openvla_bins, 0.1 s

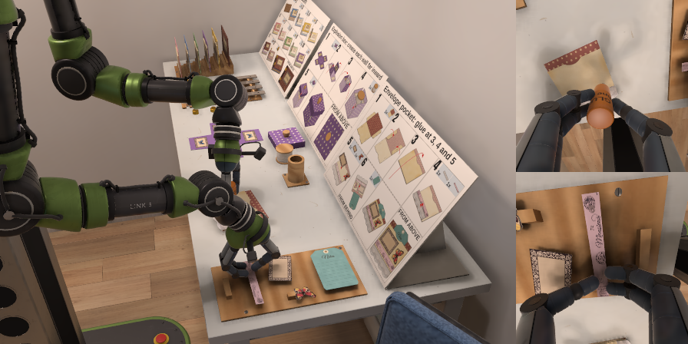R -18 213 1115, 2 82 57, -98 14 -16, 7, tips 0 -12 128, 12 12 130, -12 12 130. L -66 50 1223, 1 80 59, -9 59 -80, 21, tips 0 20 145, 12 -18 146, -12 -18 146. Base. Camera 1609, -3 -82 -57

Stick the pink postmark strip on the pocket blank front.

128 128 128 128 128 128 10 128 128 128 128 128 128 128 128 128 126 125 132 128 128 128 13 128 128 128 128 128 128 128 128 128 128 128 128
